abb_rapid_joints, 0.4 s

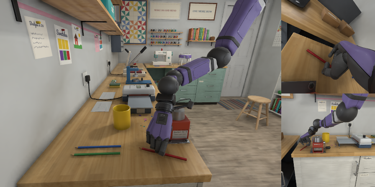R joints 71 22 58 -40 -44 -10, 315 -461 13, 2 0 -100, 92 -39 2, 6, tips 17 30 104, 18 65 105, 6 36 87, -9 31 79, -18 33 70. Torso joints 535. Base. Camera 683 -563 353, -94 6 -33, 6 100 1
MoveAbsJ [71.1,22.0,57.6,-40.2,-44.3,-10.3], vmax, fine, tool0;
g_MoveTo 5.9;
Set_thumb [17.3,29.9,103.7];
Set_index [18.0,65.4,105.0];
Set_middle [6.4,36.2,86.9];
Set_ring [-8.6,31.1,78.6];
Set_little [-18.4,32.6,70.3];
Set_torso [535.4];
Set_base [0.0,0.0,0.0];

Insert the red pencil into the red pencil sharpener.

MoveAbsJ [70.7,22.5,54.0,-37.5,-42.5,-13.4], vmax, fine, tool0;
g_MoveTo 6.2;
Set_thumb [17.3,29.7,103.8];
Set_index [17.7,65.0,105.2];
Set_middle [6.3,36.1,86.8];
Set_ring [-9.5,31.3,78.0];
Set_little [-17.3,31.9,70.1];
